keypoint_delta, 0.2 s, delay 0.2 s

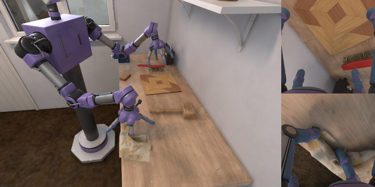R -57 735 568, 1 100 0, 21 0 -98, 55, tips 0 -37 179, 145 0 159, 0 37 179, -144 0 160. L 177 565 1162, 29 93 -22, -94 23 -26, 195, tips 0 110 179, 110 0 179, 0 -110 179, -110 0 179. Camera 754, 1 63 78, 100 -1 0

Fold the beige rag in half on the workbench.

R470505500510501504500499489t500495502i502500499m499501501r497500497 L500500500i500500500m500500500r500500500
